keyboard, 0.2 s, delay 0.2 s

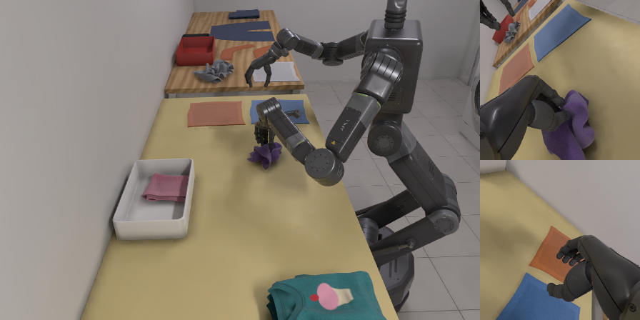R 62 640 1639, -9 100 0, -100 -9 -4, 50, tips 15 14 124, 21 80 125, 4 79 125, -13 80 122, -28 82 109. L 94 772 1342, -1 100 0, 3 0 -100, 1, tips 18 -36 125, 21 -54 127, 3 -51 127, -12 -47 122, -28 -49 109. Base. Camera 823, -1 53 85, 100 3 0

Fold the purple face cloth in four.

L> x1 thumb -1 4 3 index 0 -2 1 middle 0 -3 1 ring 0 -3 1 little -1 -3 1
